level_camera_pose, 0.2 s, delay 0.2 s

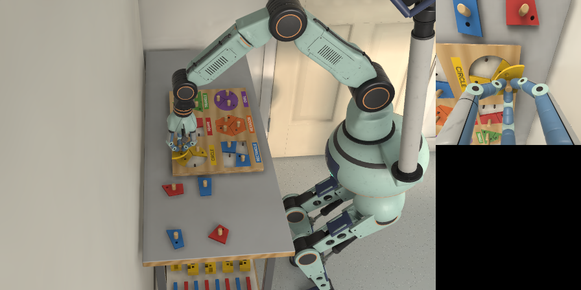R -110 1125 1231, -9 100 3, -92 -10 39, 9, tips 0 -12 146, 11 6 147, -11 6 146. Base. Camera 1952, 1 67 74, 100 -1 0
R472781558491600503408490539009t500500500i500500500m500500500 B500500500

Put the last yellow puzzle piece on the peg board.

R485785556495600506428492569000t500506497i492496496m507496497
